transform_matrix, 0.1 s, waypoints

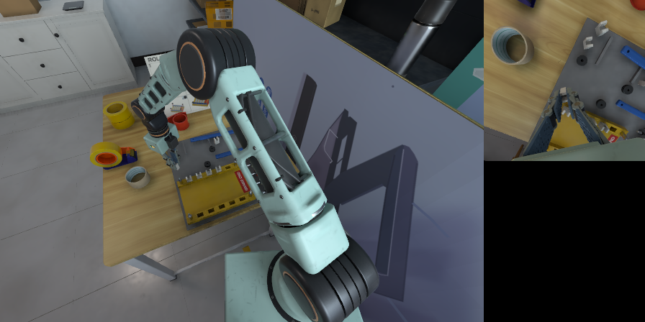R 474 374 90, 1 1 -100, 87 -49 0, 13. Camera -6 131 734, 59 -3 -80, -6 -100 0
matrix: 0.495 0.869 0.009 0.474 0.869 -0.495 0.008 0.374 0.012 0.004 -1.000 0.090; gripper: 0.013

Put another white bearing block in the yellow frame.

matrix: 0.248 0.969 0.001 0.478 0.969 -0.248 0.010 0.310 0.010 -0.001 -1.000 0.116; gripper: 0.007
